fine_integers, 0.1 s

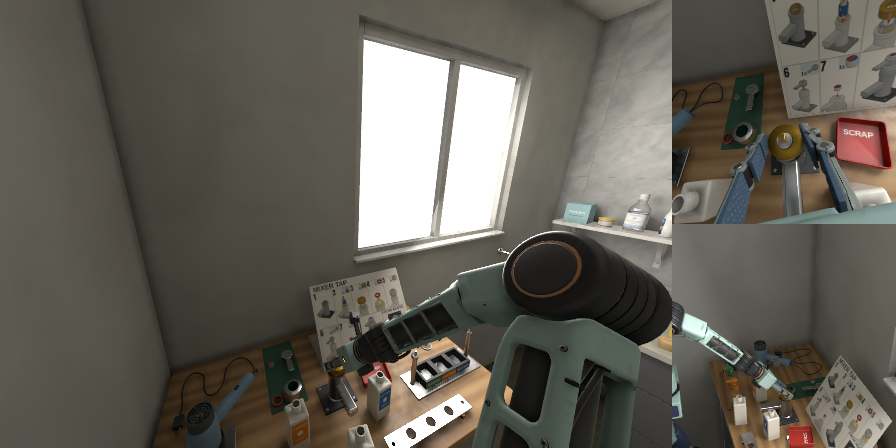R 526 -107 142, 63 14 -76, 21 -98 -1, 52. Base. Camera 7 101 728, 90 -35 -26, -36 -93 0
52607,-10668,14185,-28580,-2922,-10505,5226,0,0,0

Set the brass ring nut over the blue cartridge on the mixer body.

52556,-10695,13696,-28582,-2918,-10489,4368,15,-1,-1
